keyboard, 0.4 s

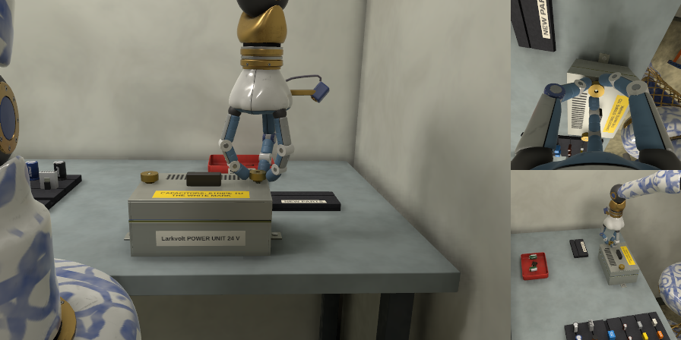R 10 173 632, 1 100 0, -31 1 -95, 22, tips 0 -16 148, 19 3 146, -21 8 146. Base. Camera 274, 0 26 96, 100 -2 0

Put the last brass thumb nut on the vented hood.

> z19 thumb 0 -14 -1 index 3 7 0 middle -10 8 1
